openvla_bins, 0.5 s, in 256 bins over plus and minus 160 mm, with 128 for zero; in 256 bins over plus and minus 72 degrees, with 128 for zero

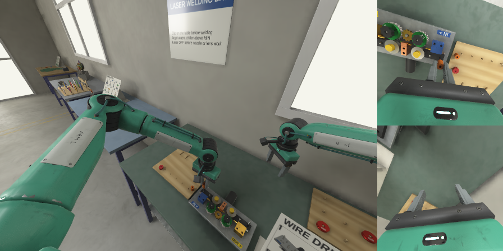R 394 187 621, 1 84 55, -11 -55 83, 78. L 73 267 624, 0 84 54, -79 -33 52, 16. Base. Camera 689, 0 -84 -55

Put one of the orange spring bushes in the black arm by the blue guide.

128 128 128 128 128 128 181 128 136 133 128 128 128 20 128 128 128
